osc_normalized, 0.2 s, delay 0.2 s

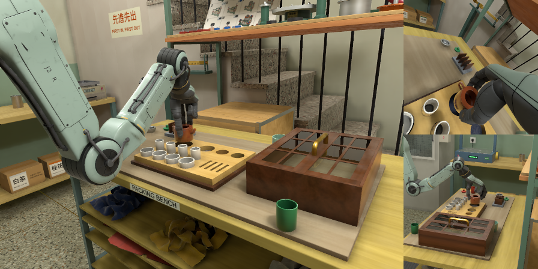R 605 23 98, 1 0 -100, 95 32 1, 60, tips 20 15 149, 31 94 150, 8 94 150, -14 51 67. Base. Camera -151 -499 351, 82 49 -29, 50 -87 -5

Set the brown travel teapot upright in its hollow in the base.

[-0.002, -0.002, 0.002, 0.000, 0.000, 0.000, 0.22, 0.000, 0.000, 0.000, 0.000, 0.000, 0.000, 0.000, 0.000, 0.000, 0.000, 0.000, 0.000, 0.000, 0.000, 0.000]
